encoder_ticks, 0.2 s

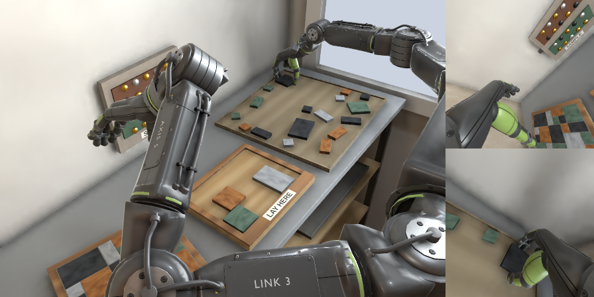R joints 80 54 -85 45 89 -46 -1, 635 -527 24, 1 0 -100, 99 -14 1, 56, tips 15 10 124, 23 81 125, 6 80 125, -10 40 65, -22 39 59. L joints 95 49 -64 112 55 -104 44, 513 258 275, 14 30 -94, -99 0 -15, 96, tips 15 12 123, 21 -106 124, 4 -106 125, -13 -107 122, -28 -104 102. Torso joints 367. Base. Camera 45 570 701, 50 -60 -63, -80 -60 -5
2961,2661,1076,2564,3062,1525,2037,56,15,10,124,23,81,125,6,80,125,-10,40,65,-22,39,59,3129,2606,1324,3319,2674,862,2548,96,15,12,123,21,-106,124,4,-106,125,-13,-107,122,-28,-104,102,367,0,0,2048

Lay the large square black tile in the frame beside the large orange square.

2961,2661,1077,2562,3063,1525,2035,40,16,24,123,23,75,125,6,75,124,-10,40,62,-21,40,56,3129,2605,1324,3319,2674,862,2548,96,15,12,123,21,-106,124,4,-106,125,-13,-107,122,-28,-104,102,367,0,0,2048
